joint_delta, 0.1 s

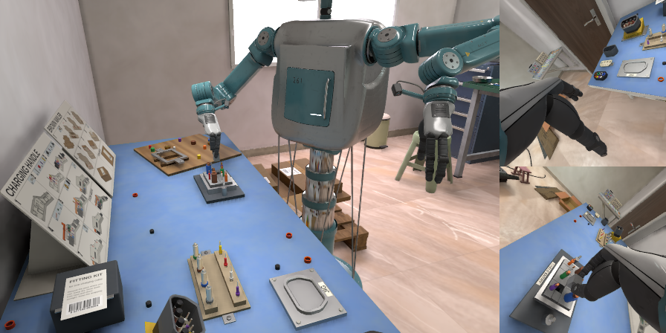R joints 24 39 -28 113 59 -74 -20, 417 -172 121, 0 0 -100, 52 85 0, 6, tips 15 31 124, 16 60 125, 6 44 63. L joints 50 104 -58 124 57 -57 68, 373 499 248, 0 0 -100, -86 -50 0, 96, tips 15 12 123, 21 -106 124, 4 -106 125. Torso joints 424. Base. Camera 1148 714 554, -66 -64 -39, -69 72 -2

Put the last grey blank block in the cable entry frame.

R498501500505494501505494t501508498i501492498m500500500
